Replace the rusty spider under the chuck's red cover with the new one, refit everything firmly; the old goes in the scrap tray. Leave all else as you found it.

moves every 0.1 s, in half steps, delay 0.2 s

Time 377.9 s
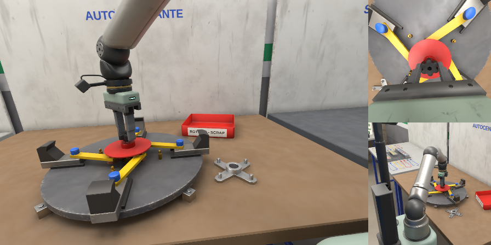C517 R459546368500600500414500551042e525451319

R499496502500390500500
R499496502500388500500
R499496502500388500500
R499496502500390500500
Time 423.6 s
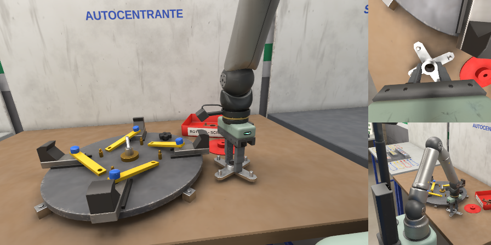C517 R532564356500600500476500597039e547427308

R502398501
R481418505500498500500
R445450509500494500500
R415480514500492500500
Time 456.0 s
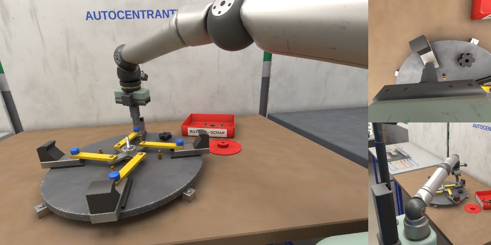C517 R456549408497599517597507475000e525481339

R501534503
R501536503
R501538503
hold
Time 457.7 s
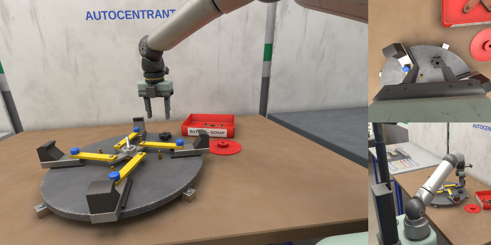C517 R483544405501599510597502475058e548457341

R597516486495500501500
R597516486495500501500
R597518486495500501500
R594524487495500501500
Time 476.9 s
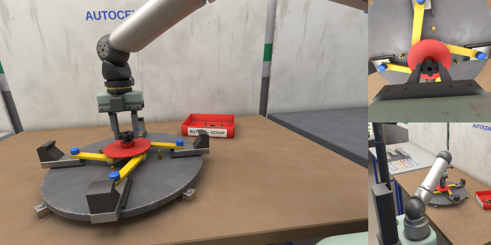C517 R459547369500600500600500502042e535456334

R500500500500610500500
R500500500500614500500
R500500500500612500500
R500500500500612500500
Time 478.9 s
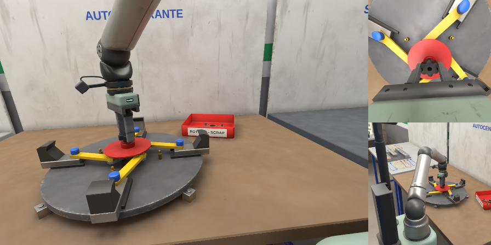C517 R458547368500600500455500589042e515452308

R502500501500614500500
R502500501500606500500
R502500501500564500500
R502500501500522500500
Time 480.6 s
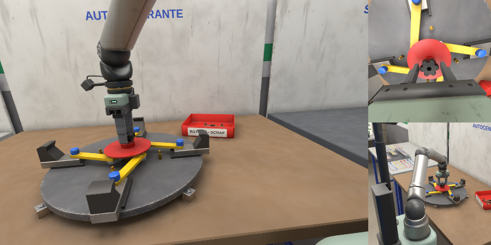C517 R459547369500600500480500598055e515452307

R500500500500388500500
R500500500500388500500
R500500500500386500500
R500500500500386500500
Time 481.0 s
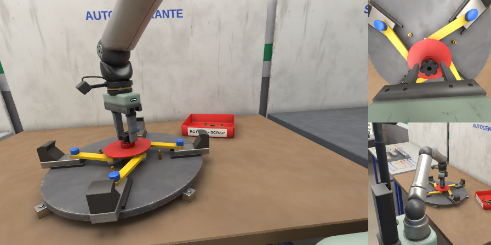C517 R458547369499600500412499547055e519451313

R500500500500386500500
R500500500500388500500
R501500498501388498500
R500500500501386498500
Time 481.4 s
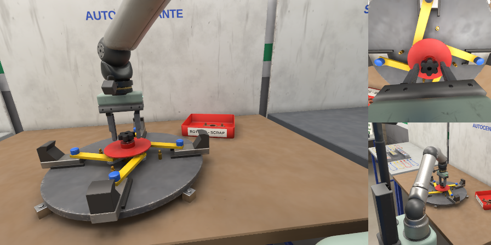C517 R458547369499600500407499462055e524451318

R500500500498386499500
R502500501498388499500
R500500500500388500500
R498500499500388500500
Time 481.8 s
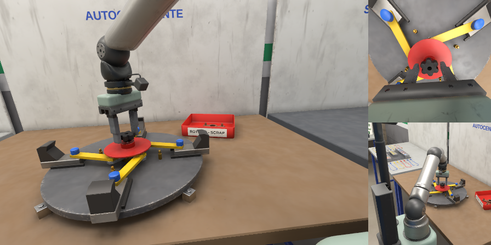C517 R459547369500600500469500405055e528452324

R500502500500386500500
R502502501500386500500
R500500500500388500500
R500498500500388500500
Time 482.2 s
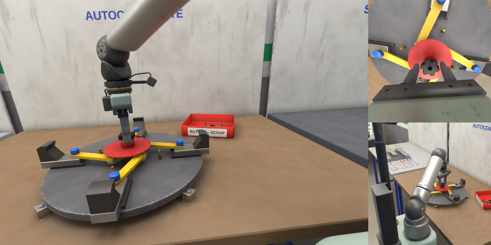C517 R459547369500600500553500415055e532454329

R500500500500386500500
R500502500500394500500
R500500500500436500500
R501500498500478500500
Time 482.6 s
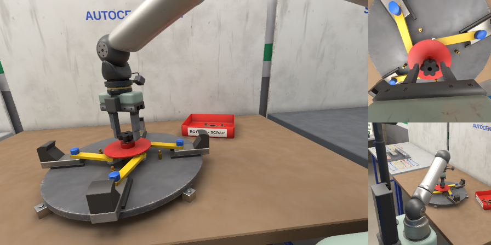C517 R459547369500600500599500485055e535456333

R500500500
hold
R500500500500502500460
R500500500500502500460
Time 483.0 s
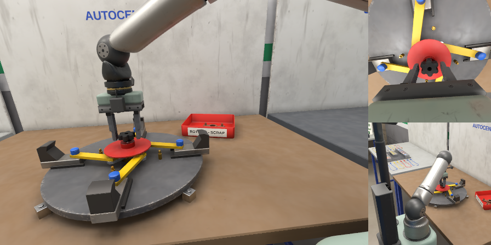C517 R459547369500600500600500504055e536457334

R500500500500500500460
R500500500500500500490
R500500500500508500490
R500500500500548500490
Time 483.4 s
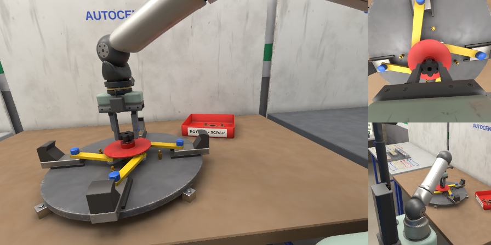C517 R459547369500600500600500504042e536457334

R500500500500592500500
R500500500500610500500
R498500499500612500500
R497500501500614500500
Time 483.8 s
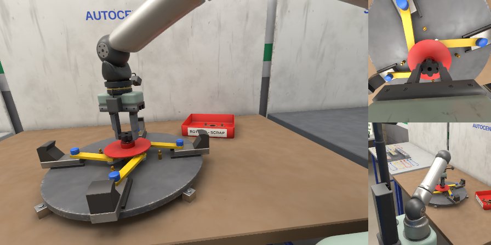C517 R459547369500600500591500458042e533455331

R497500501500614500500
R497500501502612501500
R497500501502614501500
R499500502502614501500
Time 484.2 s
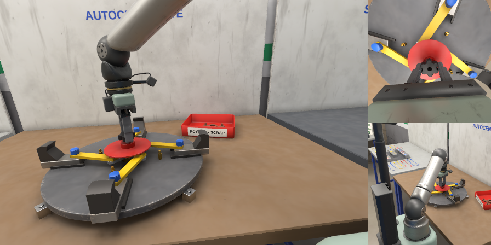C517 R459547368500600500526500403042e529452325

R499500502502612501500
R498500503502614501500
R498500503502614501500
R498500503502612501500
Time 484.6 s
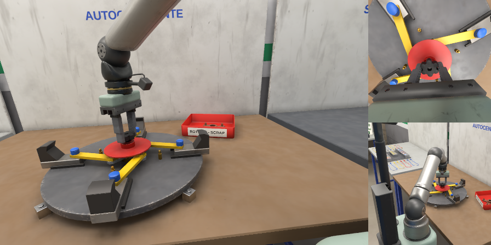C517 R459547368500600500443500418042e525451320

R498500503502614501500
R498500503501614498500
R498500503501612498500
R500500504501614498500
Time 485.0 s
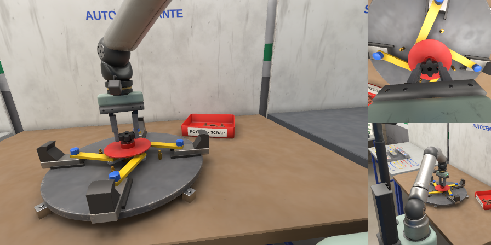C517 R459547368500600500400500491042e521451315

R501500503501614498500
R501500503501614498500
R501500503501614498500
R501500503501612498500
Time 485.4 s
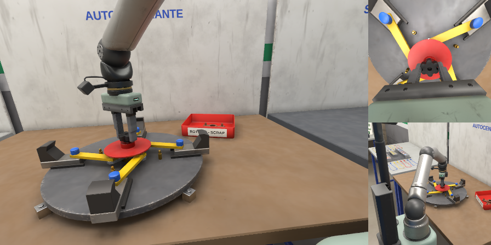C517 R458548368499600500437500578042e517451310

R501500503501614498500
R501500503499614497500
R501500503498606499500
R502500501500564500500
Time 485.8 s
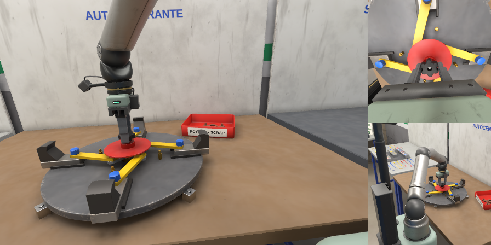C517 R458548368500600500509500600042e512453305

R502500501498522499500
hold
hold
R500500500498500499513
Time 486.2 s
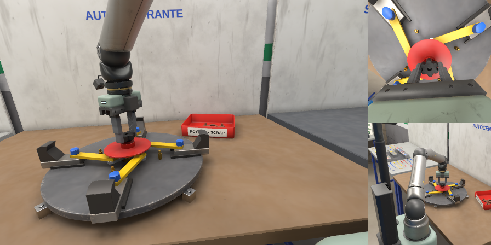C517 R458548368500600500547500588042e511454303

hold
hold
hold
R500500500500490500500
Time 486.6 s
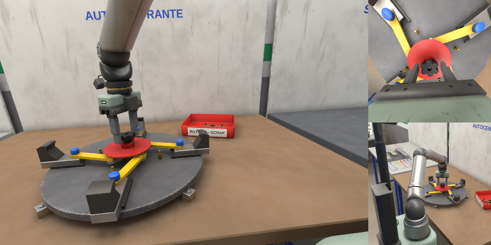C517 R458548369500600500547500588055e511454303

R502500501500450500500
R502500501500408500500
R500500500500392500500
R498500499500388500500
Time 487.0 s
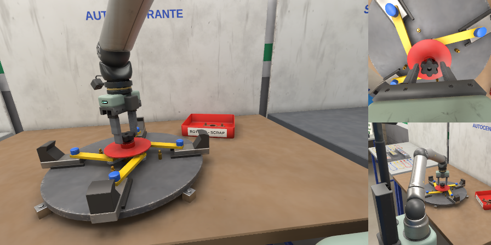C517 R459548369500600500522500597055e512453305

R500500500500386500500
R502500501500386500500
R500500500500386500500
R500500500500386500500
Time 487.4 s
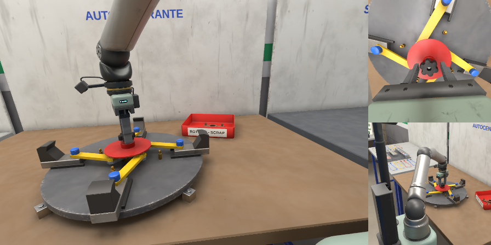C517 R459548369500600500440500580055e517452310

R500500500500388500500
R500500500498388499500
R500500500498388499500
R500500500500386500500
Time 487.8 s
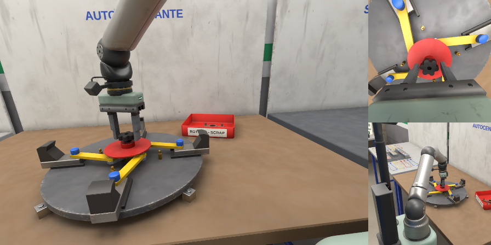C517 R458548369500600501400500506055e521451316

R501500498500386500500
R500500500500388500500
R500502500500388500500
R500500500500386500500
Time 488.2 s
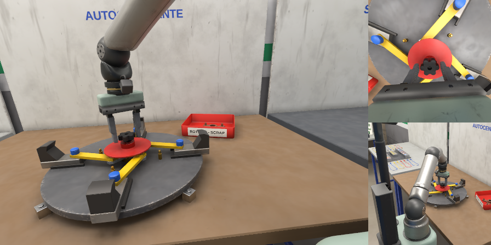C517 R459547369500600500432500427055e526451321

R500500500500386500500
R500500500500388500500
R500500500500388500500
R500500500500386500500
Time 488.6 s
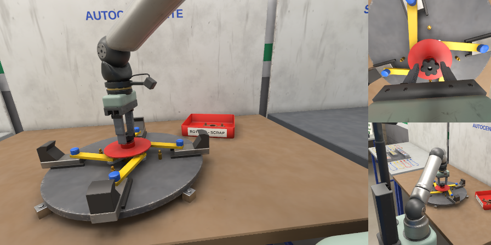C517 R458548369500600500512500401055e530453326

R500500500500386500500
R500500500500388500500
R500500500500388500500
R500502500500396500500
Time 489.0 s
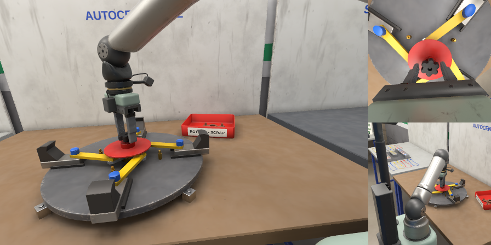C517 R458547369500600500584500446055e534455331

R500500500500434500500
hold
hold
hold
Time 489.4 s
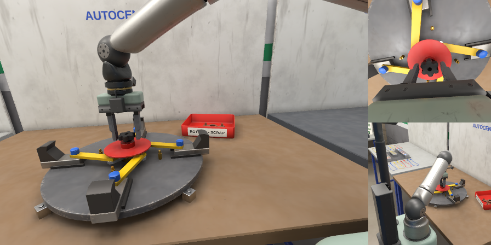C517 R458548369500600500600500504055e536457334

R500500500500500500460
R500500500500500500460
R500500500500500500460
R500500500500500500490
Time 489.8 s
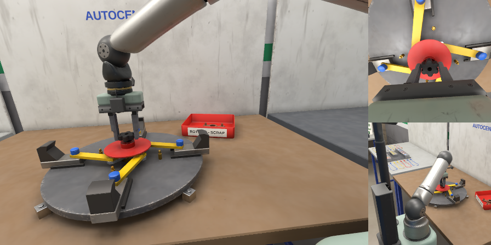C517 R459548369500600500600500504042e536457334

R500500500500526500490
R500500500500572500490
R500500500500604500500
R498500499500612500500
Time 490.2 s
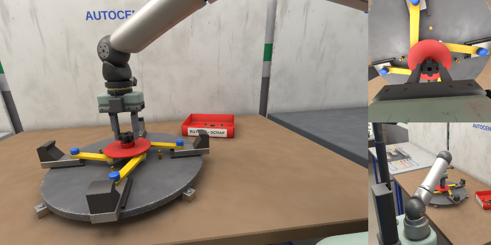C517 R459548369500600500598500478042e535456333

R498500499500614500500
R497500501500614500500
R497500501500614500500
R497500501500614500500
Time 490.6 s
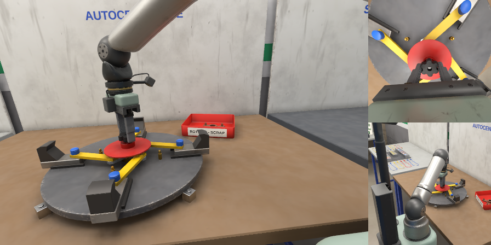C517 R459548368500600500546500411042e531453328

R497500501500612500500
R497500501500612500500
R497500501500614500500
R498500503500614500500
